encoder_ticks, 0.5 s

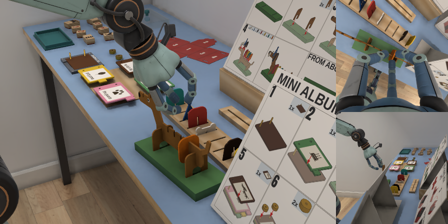R joints 3 -23 126 4 35 86, 388 -9 972, 48 1 -88, -2 -100 -2, 19, tips 0 -17 147, 15 9 146, -15 9 146. Torso joints 93. Base. Camera -113 -779 1429, 46 75 -46, 84 -55 -5
2080,1788,3485,2097,2451,3026,19,0,-17,147,15,9,146,-15,9,146,93,0,0,2048

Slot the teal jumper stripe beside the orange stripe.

1821,1919,3345,1799,2508,3481,19,0,-17,147,15,9,146,-15,9,147,93,0,0,2048
